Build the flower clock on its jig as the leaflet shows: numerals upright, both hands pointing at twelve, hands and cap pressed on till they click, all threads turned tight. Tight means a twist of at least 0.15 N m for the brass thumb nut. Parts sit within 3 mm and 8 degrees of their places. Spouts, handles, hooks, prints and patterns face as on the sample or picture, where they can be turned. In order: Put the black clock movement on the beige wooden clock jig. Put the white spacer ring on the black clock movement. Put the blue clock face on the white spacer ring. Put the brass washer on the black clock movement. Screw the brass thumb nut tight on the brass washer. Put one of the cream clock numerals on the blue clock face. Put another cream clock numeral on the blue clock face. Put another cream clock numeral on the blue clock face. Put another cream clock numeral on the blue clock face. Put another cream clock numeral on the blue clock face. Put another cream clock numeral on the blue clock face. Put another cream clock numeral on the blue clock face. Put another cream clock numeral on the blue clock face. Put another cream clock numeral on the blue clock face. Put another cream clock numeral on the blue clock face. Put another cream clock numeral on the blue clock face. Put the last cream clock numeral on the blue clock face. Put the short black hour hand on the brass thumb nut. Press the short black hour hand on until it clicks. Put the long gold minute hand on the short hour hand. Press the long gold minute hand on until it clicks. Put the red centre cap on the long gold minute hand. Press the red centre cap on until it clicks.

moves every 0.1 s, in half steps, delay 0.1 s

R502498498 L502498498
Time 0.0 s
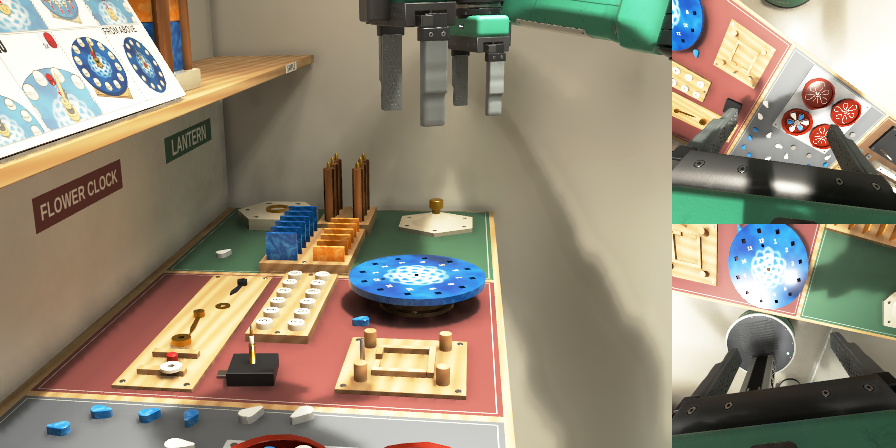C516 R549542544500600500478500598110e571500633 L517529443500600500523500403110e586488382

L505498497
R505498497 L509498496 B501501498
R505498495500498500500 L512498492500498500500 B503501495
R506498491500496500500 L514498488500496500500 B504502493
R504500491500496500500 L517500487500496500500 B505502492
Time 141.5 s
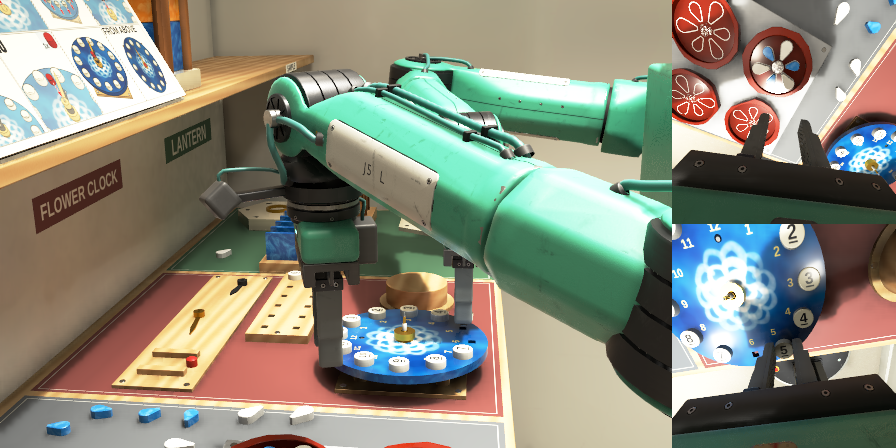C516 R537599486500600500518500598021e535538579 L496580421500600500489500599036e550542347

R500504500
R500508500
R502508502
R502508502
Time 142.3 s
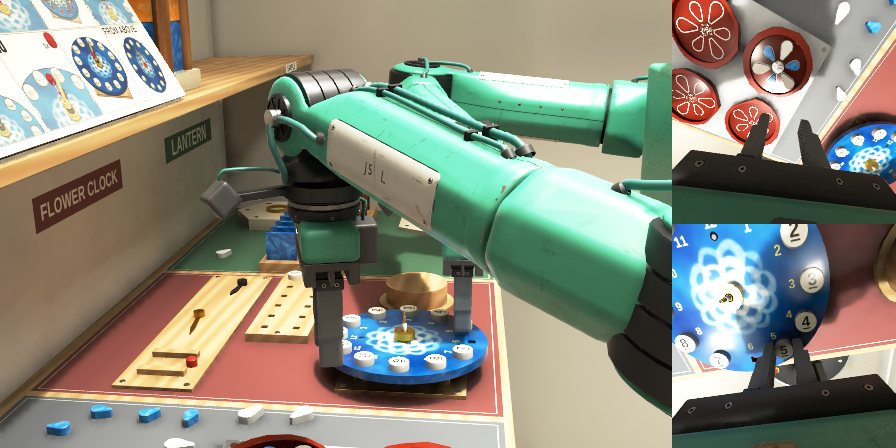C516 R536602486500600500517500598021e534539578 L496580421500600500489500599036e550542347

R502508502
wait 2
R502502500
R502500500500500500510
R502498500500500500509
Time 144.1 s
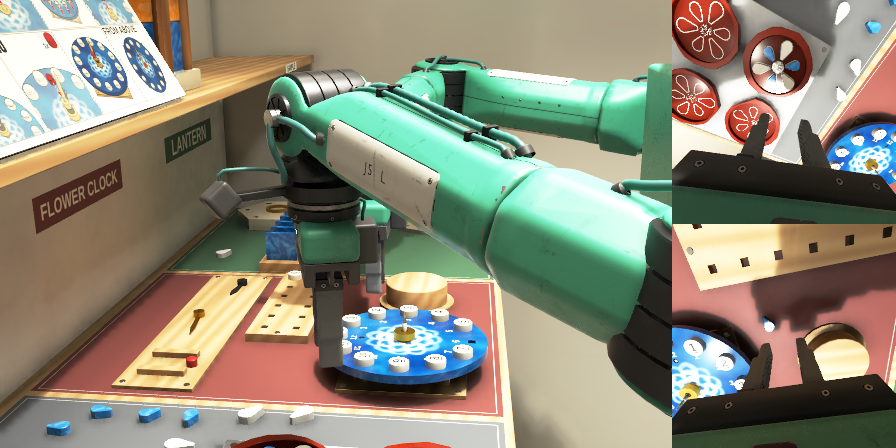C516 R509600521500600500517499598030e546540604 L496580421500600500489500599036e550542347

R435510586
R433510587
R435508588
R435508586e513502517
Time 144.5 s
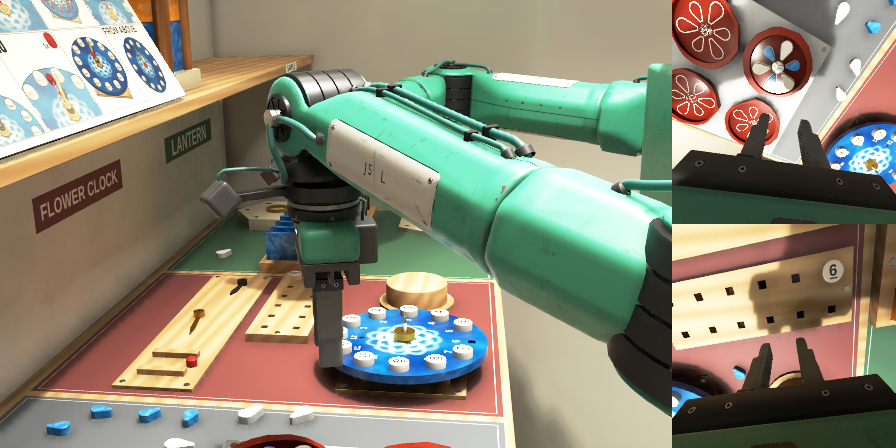C516 R495602540501600501517499598030e551543612 L496580421500600500489500599036e550542347

R438508582
R450506564
R465506544500500502500
R483504523
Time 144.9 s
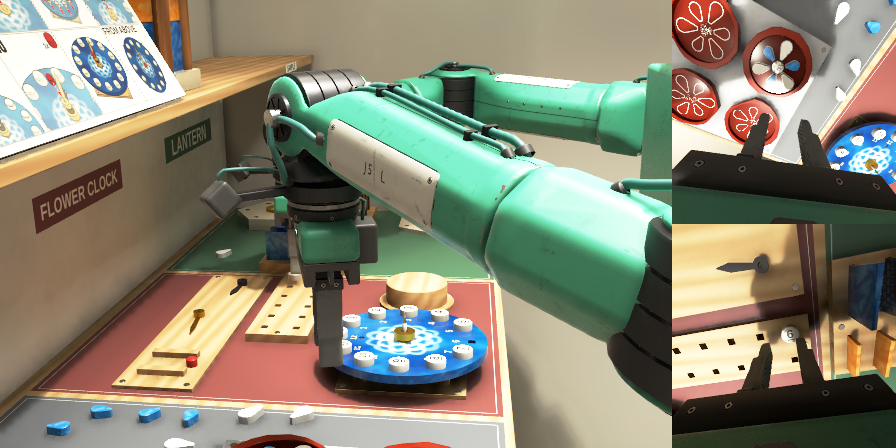C516 R483604556501600501517499598030e554544615 L496580421500600500489500599036e550542347

R496506509
hold
hold
hold
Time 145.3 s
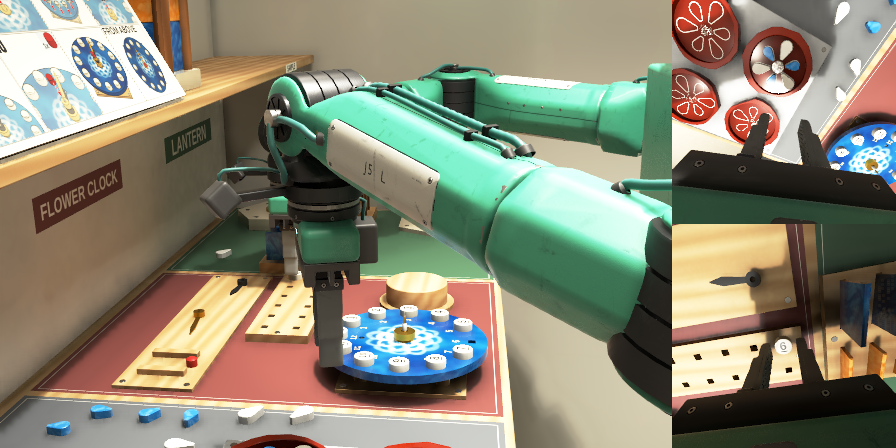C516 R481606558500600501517499598030e554545616 L496580421500600500489500599036e550542347

R504510499
R505520497
R504516499
hold
hold
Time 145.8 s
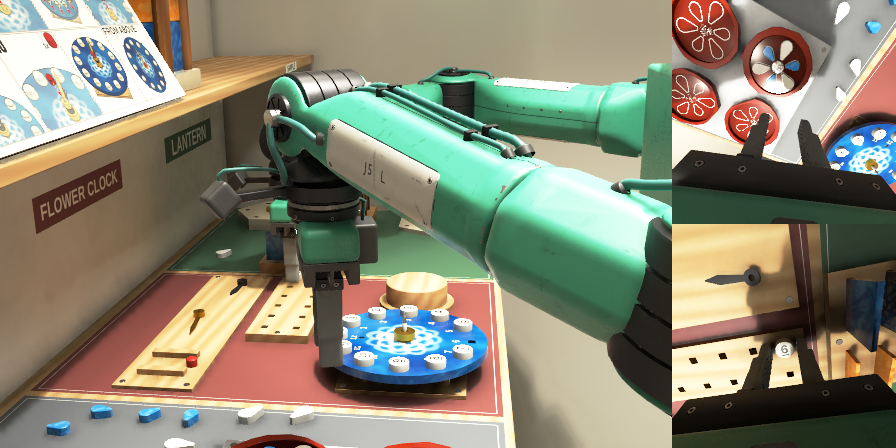C516 R482609557500600501517499598030e554546616 L496580421500600500489500599036e550542347

R502496500500500500470
hold
hold
hold
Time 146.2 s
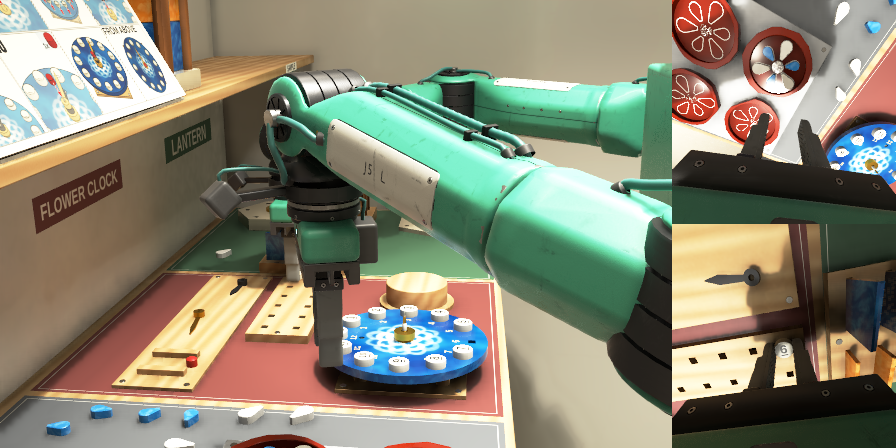C516 R482608558500600501517499598021e554546616 L496580421500600500489500599036e550542347

R502496500
R502476500
R504458499
R513466486
R524484468
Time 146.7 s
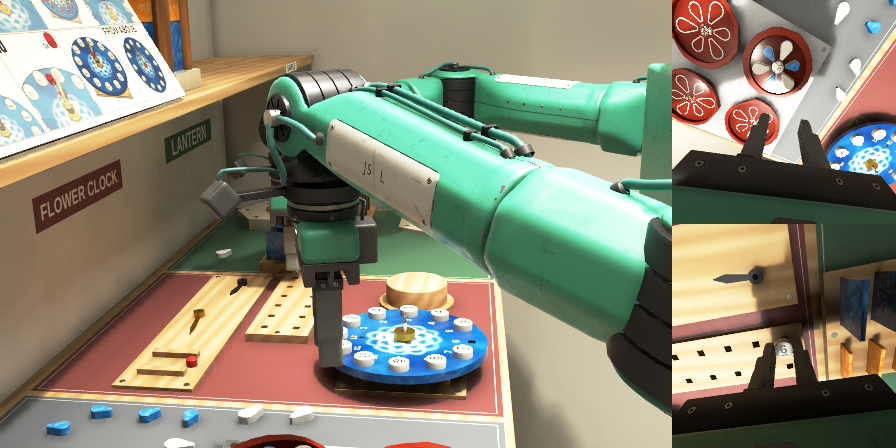C516 R482603557500600501517499598021e554544616 L496580421500600500489500599036e550542347

R540490446
R554488429
R560488417
R563490414
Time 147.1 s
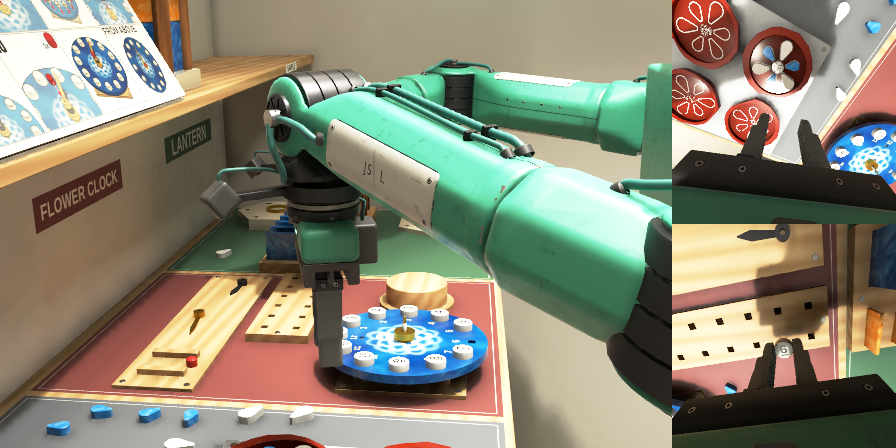C516 R491601544500600501518499598021e553543614 L496580421500600500489500599036e550542347

R563490414e478486467
R562488416e476488465
R562488416e473488458
R562488416e472490454
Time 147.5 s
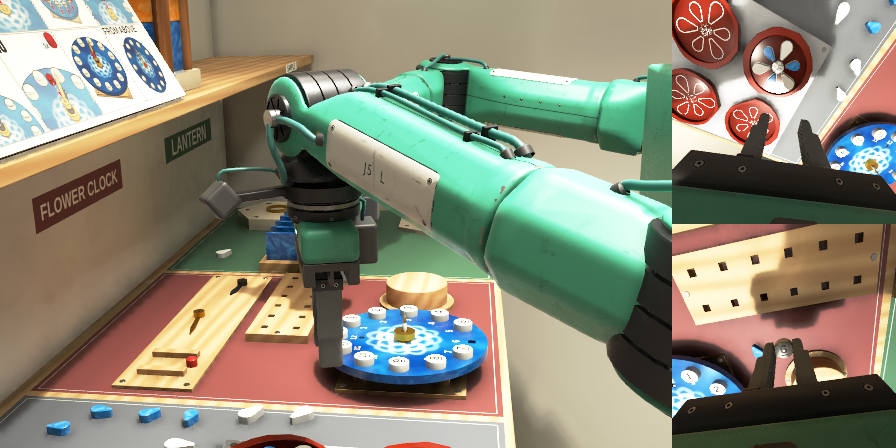C516 R503599525500600501517499598021e548540608 L496580421500600500489500599036e550542347

R562488416
R562488416
R562492416
R562496416
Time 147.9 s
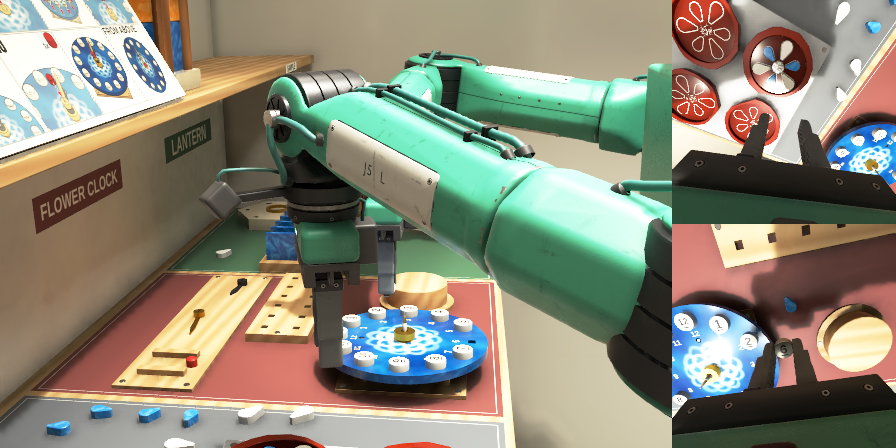C516 R516597507500600501518499598021e542538597 L496580421500600500489500599036e550542347

R562498416
R560498417
R562500418500500500500
R559500421
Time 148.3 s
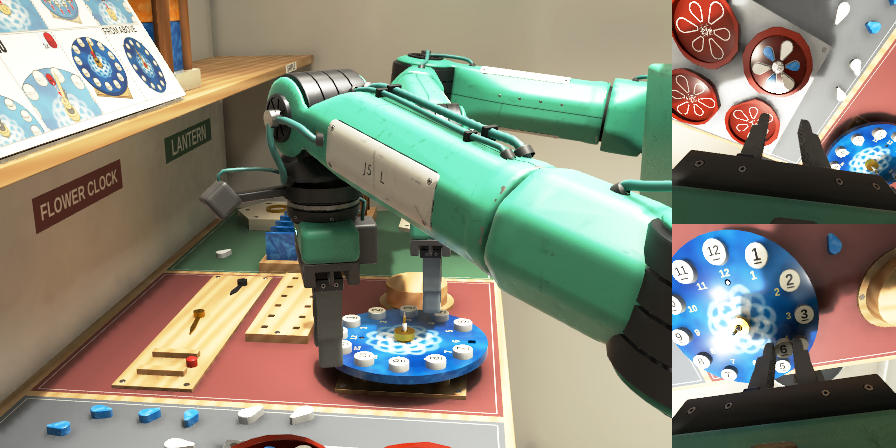C516 R529597488500600501518499598021e536537582 L496580421500600500489500599036e550542347

R545504441
R532508461
R515510483
R505508495
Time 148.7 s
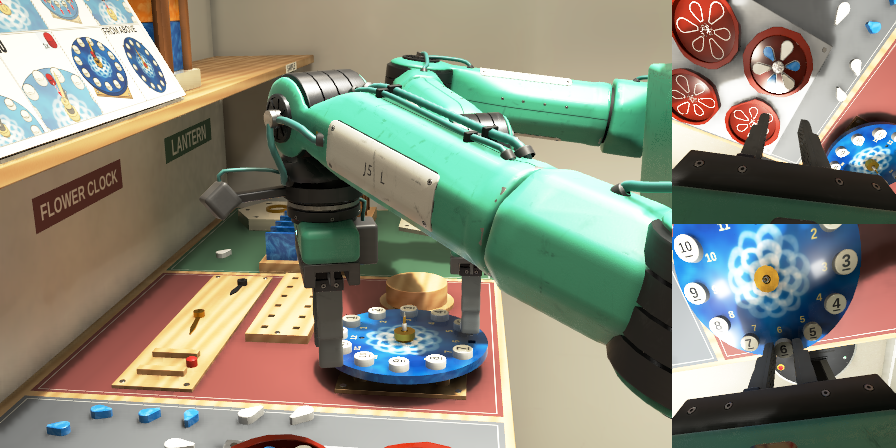C516 R537598476500600501518499598021e532536568 L496580421500600500489500599036e550542347

hold
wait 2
R502500502
R504504503
R504508503
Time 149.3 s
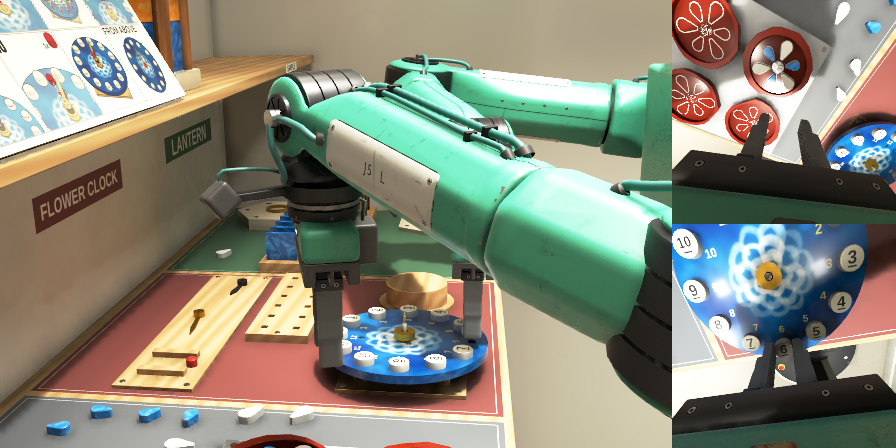C516 R537599476500600501518499598021e532537568 L496580421500600500489500599036e550542347

R502508502
R502508502
R502508500
R502510500
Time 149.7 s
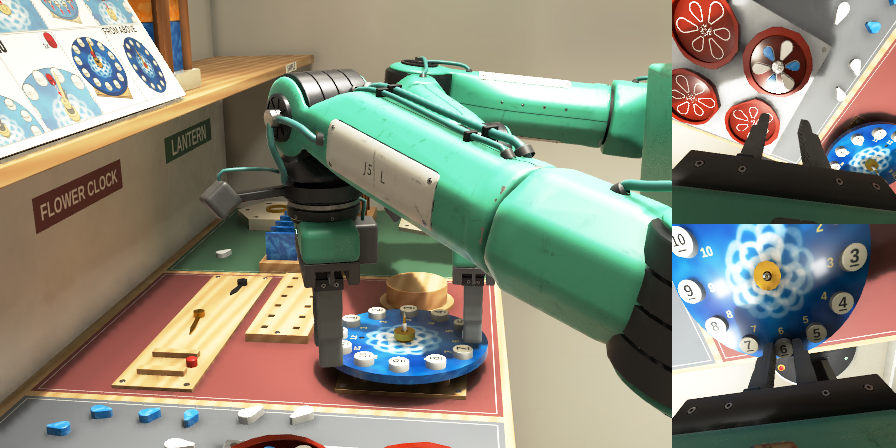C516 R538601476500600501518500598021e532538568 L496580421500600500489500599036e550542347

R502510502
R502510502
hold
hold
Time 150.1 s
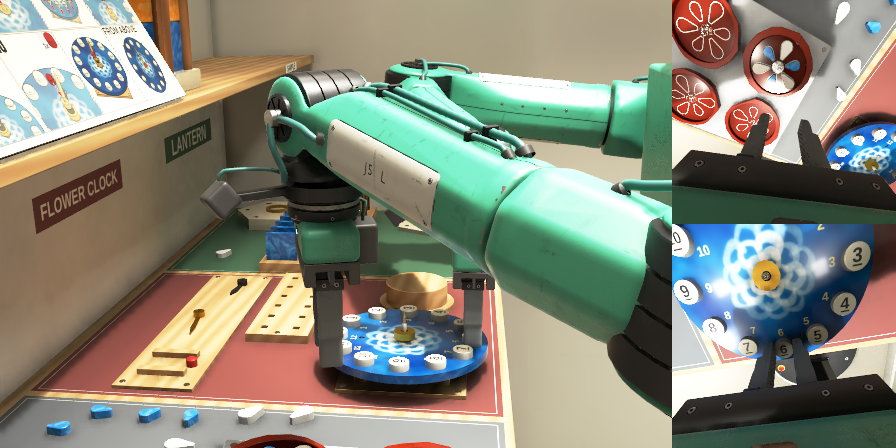C516 R538602476500600500518500598021e532539568 L496580421500600500489500599036e550542347

R502502500
R502498500500500500510
R502498500500500500509
hold
hold
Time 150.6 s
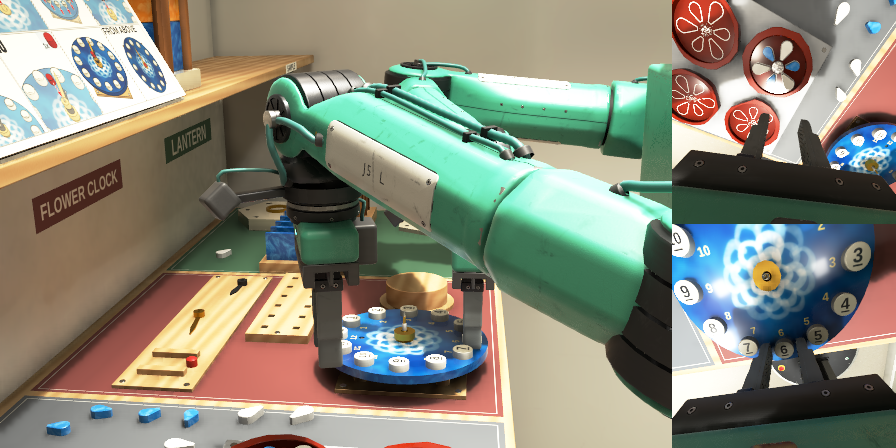C516 R537602476500600500518500598030e532539568 L496580421500600500489500599036e550542347

R502494502
R497484508500504500500
R487474516500508500496
R469480535500520500500
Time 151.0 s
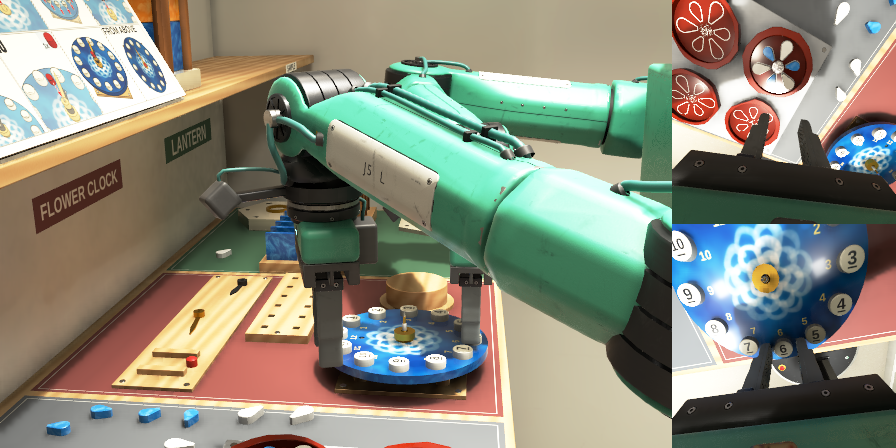C516 R537600477500600500520500598026e532538568 L496580421500600500489500599036e550542347

R451492554500532500500
R441498564500538500500e515496560
R439500564500538500500
R439498564500538502500
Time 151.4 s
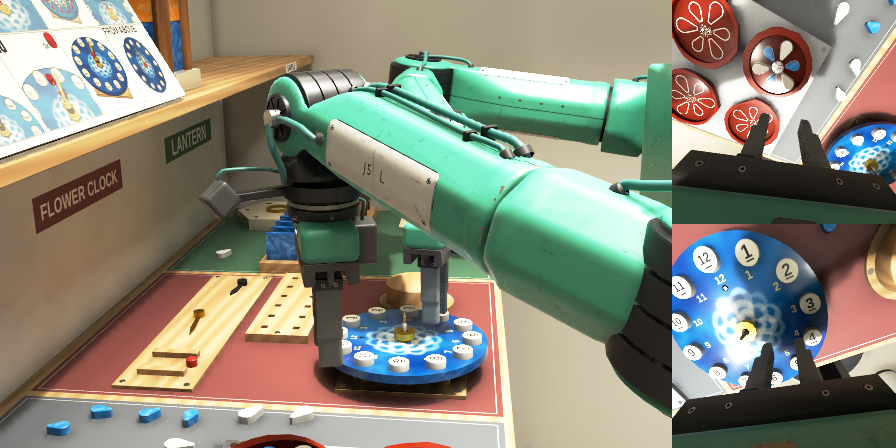C516 R526598488500600500542500591026e535537578 L496580421500600500489500599036e550542347

R442498562500536502500
R439498564500538500500
R441500564500538500500
R441502564502538500500
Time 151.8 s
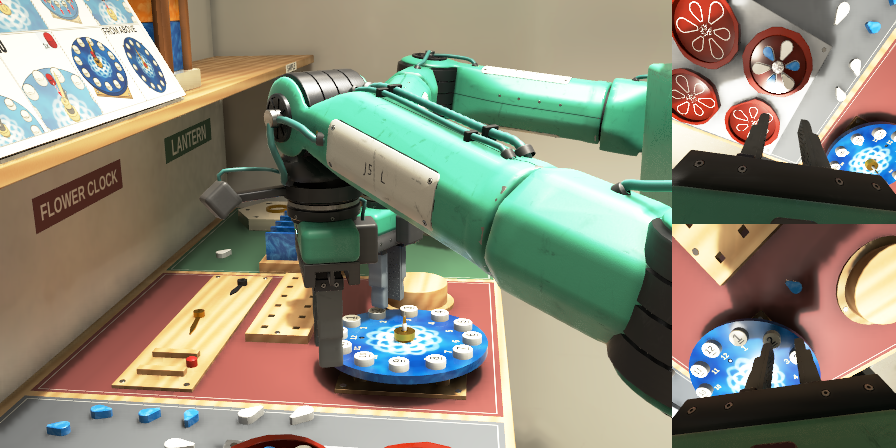C516 R512598502500600500566500575026e538537589 L496580421500600500489500599036e550542347

R441504564502538500500
R442508562500538502500
R439508564500538502500
R441508564500536500500
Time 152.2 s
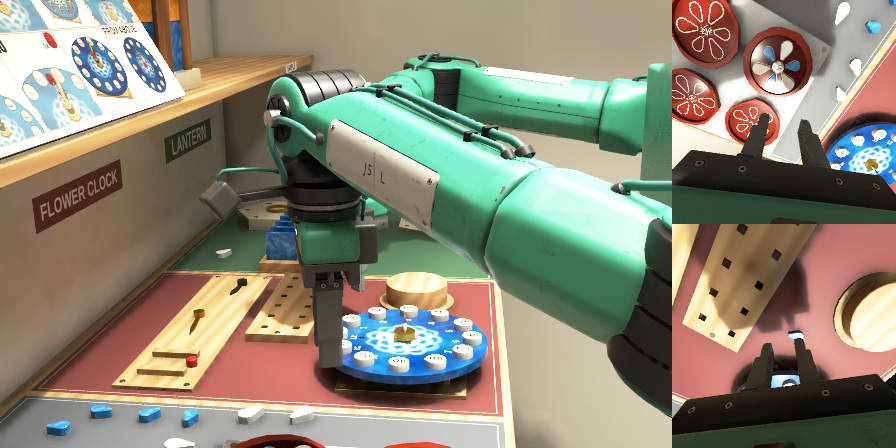C516 R500600515500600500584500554026e542539597 L496580421500600500489500599036e550542347

R441508564500538500500e509504518
R442508562500538502500e506500511
R440508562502538502500
R442508562502536500500
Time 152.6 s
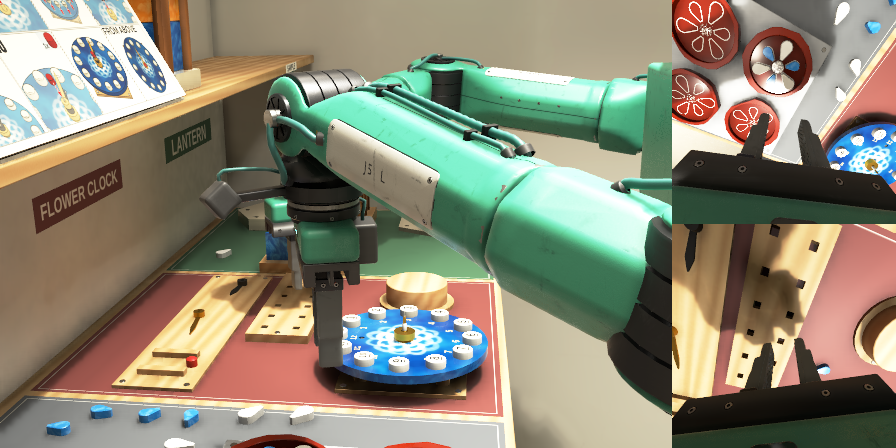C516 R486602529500600500596500528026e544539601 L496580421500600500489500599036e550542347

R442508562500536500500
R439508564500538502500
R441508564500538502500
R441508564500538502500
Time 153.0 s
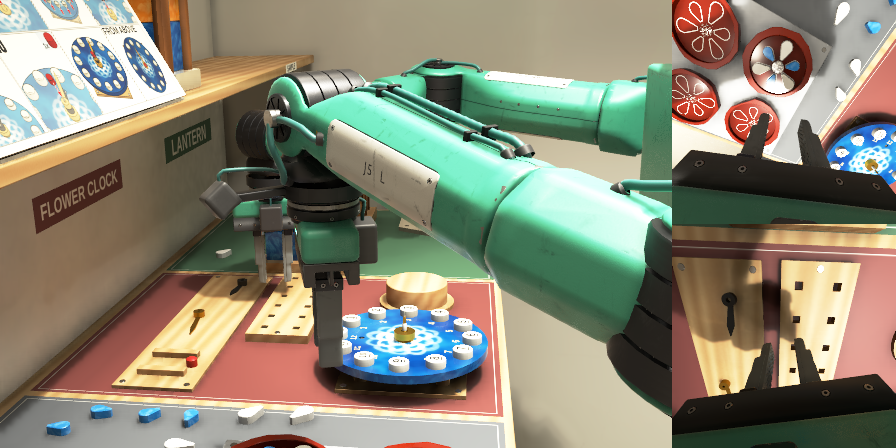C516 R473604543500600501600500500026e544541602 L496580421500600500489500599036e550542347

R442510561500536500500
R452508550502530500500
R467504537502522502500
R484504521500512502500
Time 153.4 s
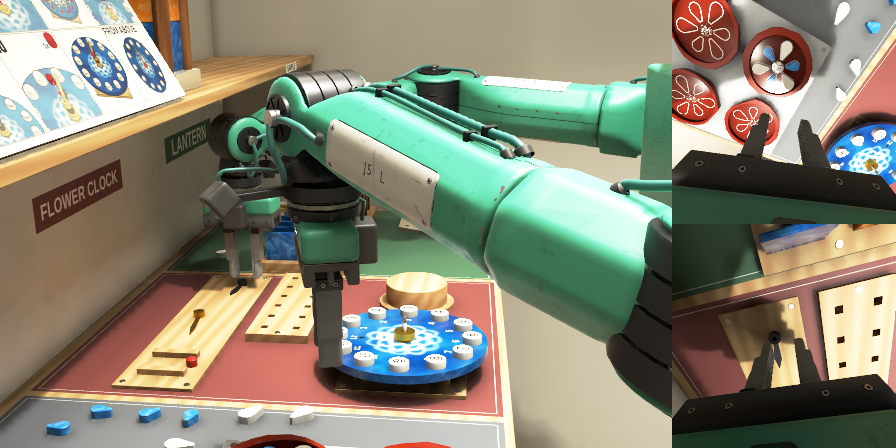C516 R462606555501600501597500475026e543544600 L496580421500600500489500599036e550542347

R497504508
hold
R502500500
hold
hold
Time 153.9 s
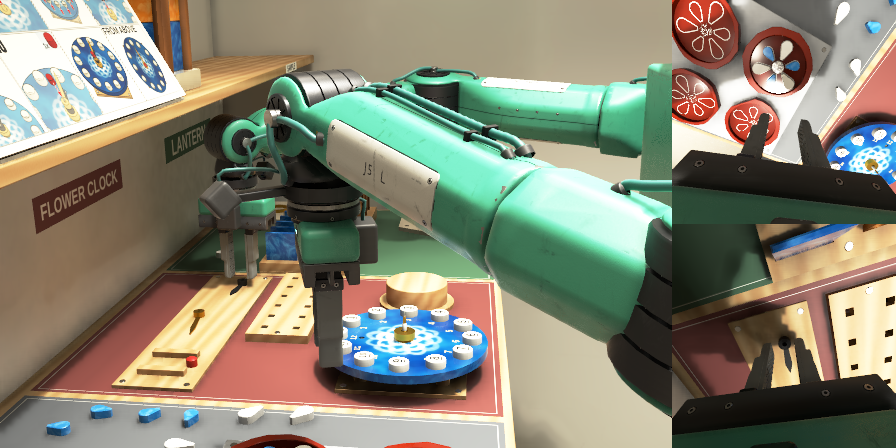C516 R460607557500600501596500472026e543544600 L496580421500600500489500599036e550542347

R504510503
R506520503
hold
R504502503
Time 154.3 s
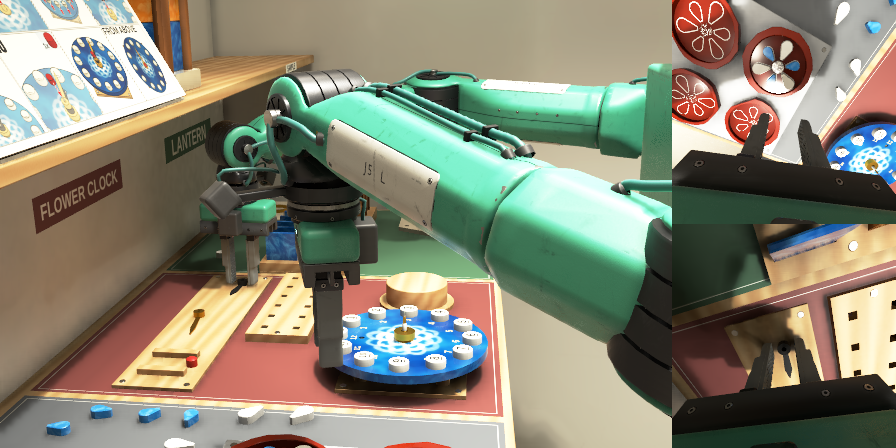C516 R461610557500600501596500472026e543546600 L496580421500600500489500599036e550542347

hold
R502498500500500500474
hold
hold
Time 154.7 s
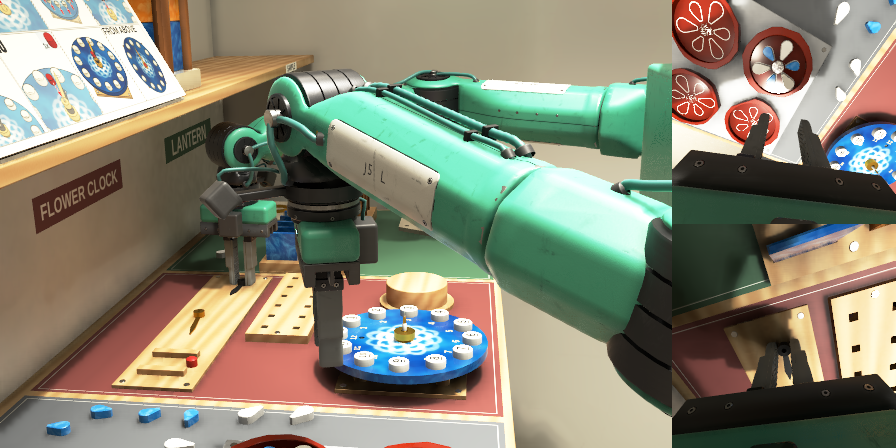C516 R461610557500600501596500472016e543546600 L496580421500600500489500599036e550542347

hold
R507490497500504500500
R512478490500508500500
R523470472500516500500
R542476449500528500500
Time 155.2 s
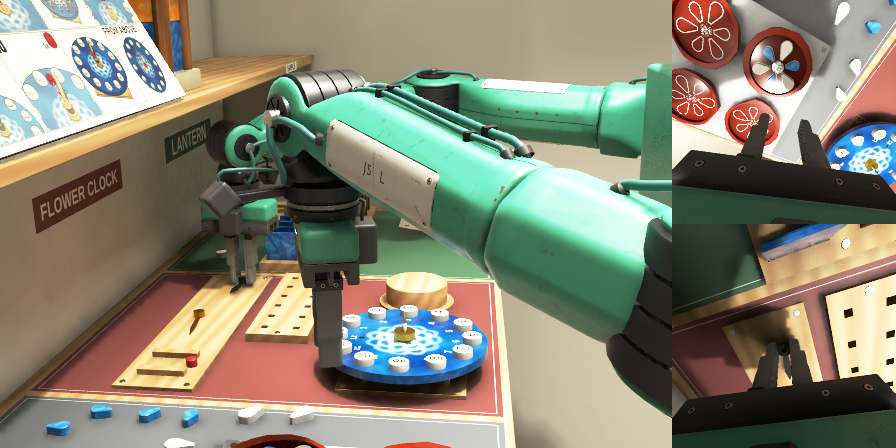C516 R462608556500600501595500470015e543545600 L496580421500600500489500599036e550542347

R555480433500536500500
R558482429500538500500
R556484429500540500500
R556484427500540500500
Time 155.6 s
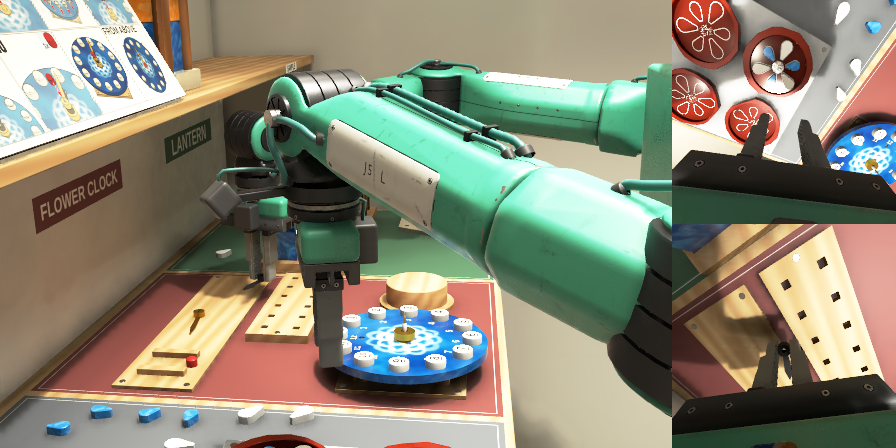C516 R471604543500600501585501448015e544541601 L496580421500600500489500599036e550542347

R556484427500540500500e491480480
R555484431498540498500
R558484429498540498500
R558482429500538500500
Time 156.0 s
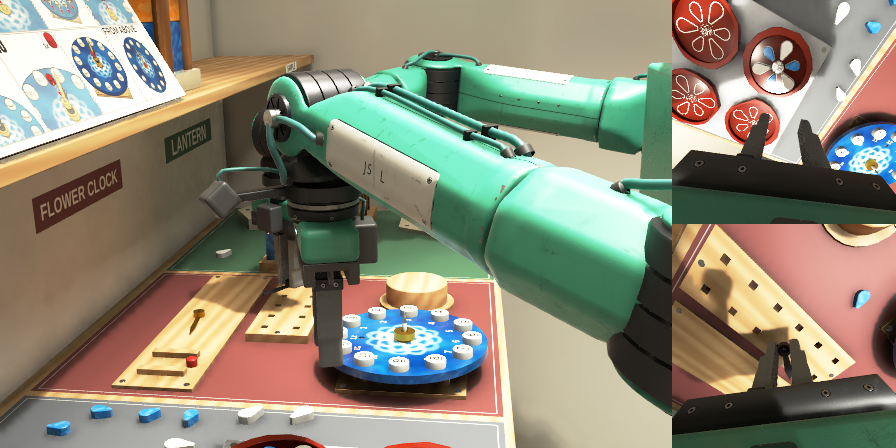C516 R483601527500600501566501425015e542537597 L496580421500600500489500599036e550542347

R558482429500538500500
R556484429500540500500
R556484429500540500500
R558482429500540500500
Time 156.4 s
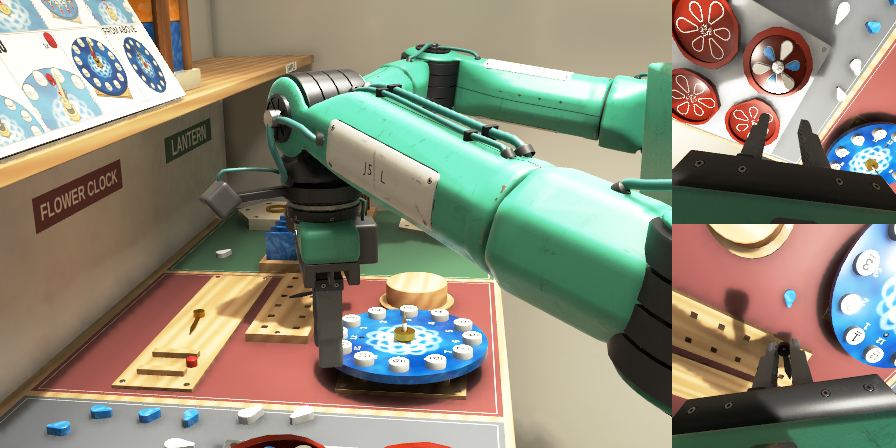C516 R494597511500600501542501409015e540534591 L496580421500600500489500599036e550542347

R558482429500540500500
R556484429500540500500
R556484429498540500500
R555484431498540500500
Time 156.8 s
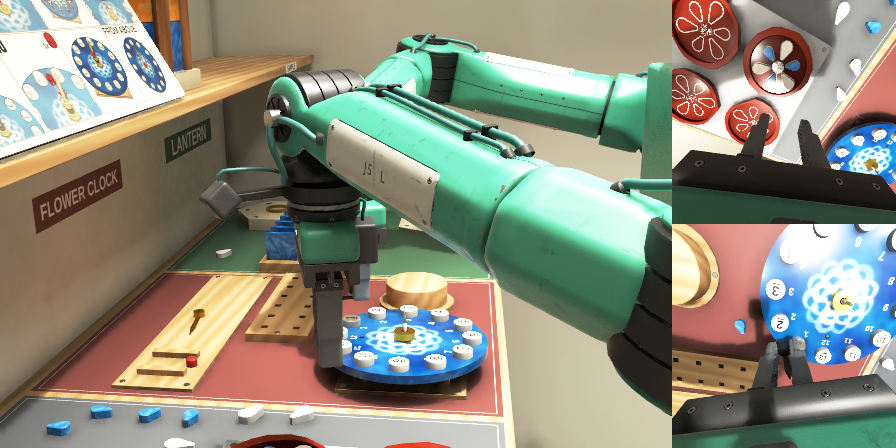C516 R506594495500600501513501401015e537529581 L496580421500600500489500599036e550542347

R552486438500536500500
R542490449500528500500
R526496468500518500500
R513504486
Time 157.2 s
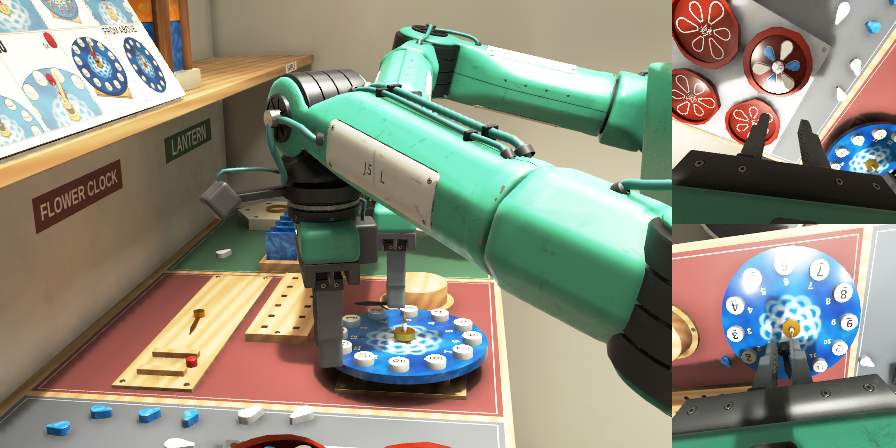C516 R516591481500600501487501401015e535526571 L496580421500600500489500599036e550542347

R504506499
R502502502498500500500
hold
hold
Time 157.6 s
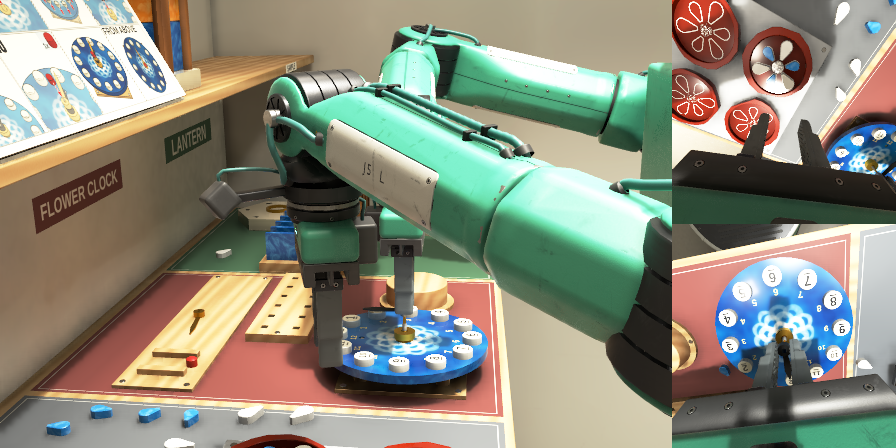C516 R517592479500600501484501401015e535526569 L496580421500600500489500599036e550542347

hold
R504500501e501494496
R504502501e501496496
R504512501
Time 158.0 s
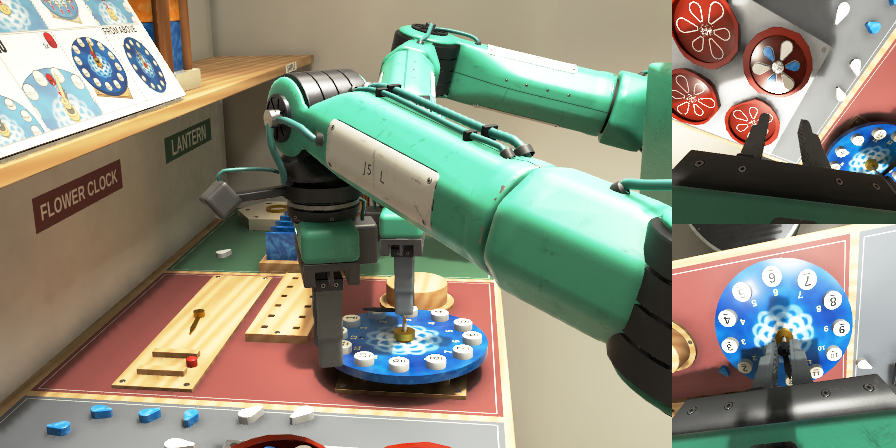C516 R518593479500600501484501401015e535525569 L496580421500600500489500599036e550542347

R502524502
R502524502
R502516502
R502506500
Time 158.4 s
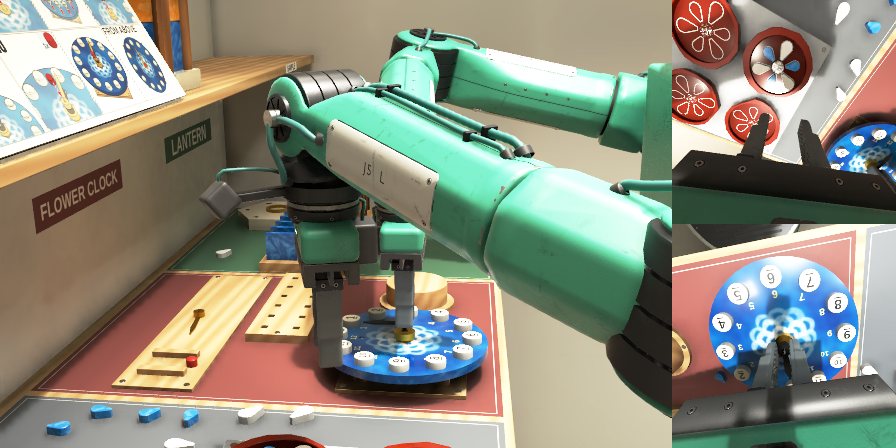C516 R518597479500600500484500401015e534527569 L496580421500600500489500599036e550542347

hold
hold
hold
R502502502
R502504502
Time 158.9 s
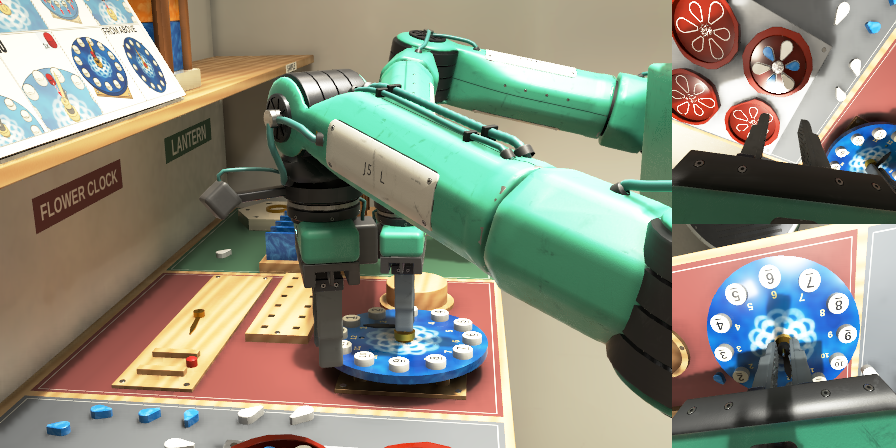C516 R518598479500600501484500401015e534528569 L496580421500600500489500599036e550542347

hold
R504500501500500502510
R504500501500500502509
R502500502
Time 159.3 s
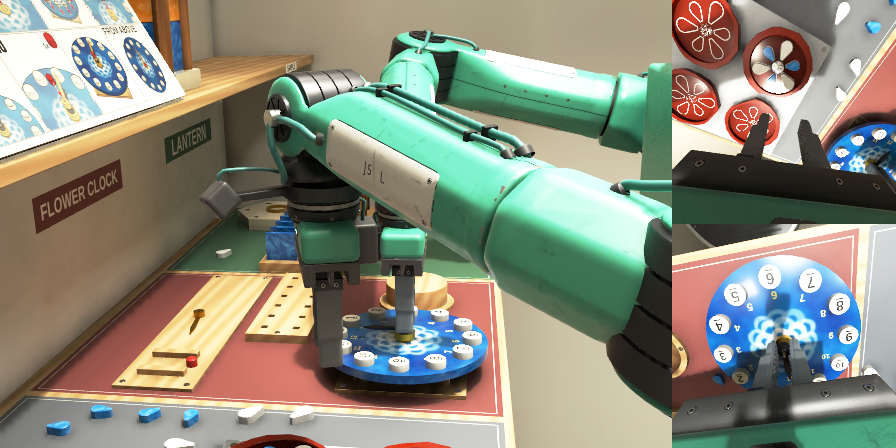C516 R518599479499600500484500401024e534528569 L496580421500600500489500599036e550542347

hold
R502496502
R502488500
R502480500
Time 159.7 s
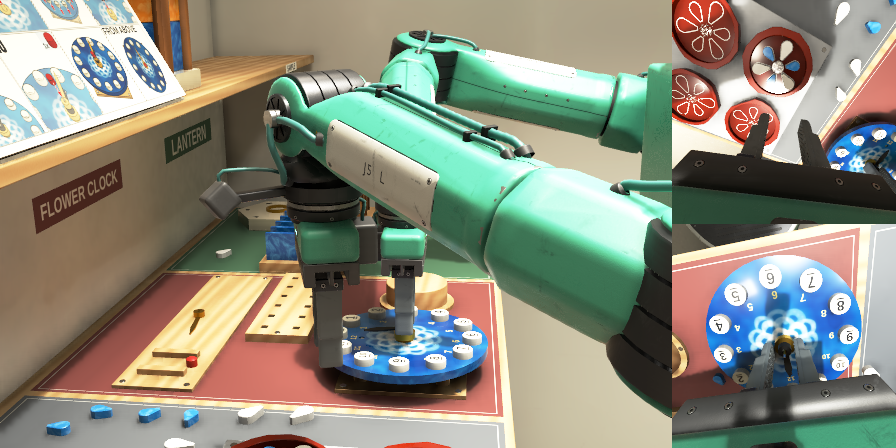C516 R518598479499600500484500401024e534528569 L496580421500600500489500599036e550542347

R502484500
R502492502
hold
hold
hold
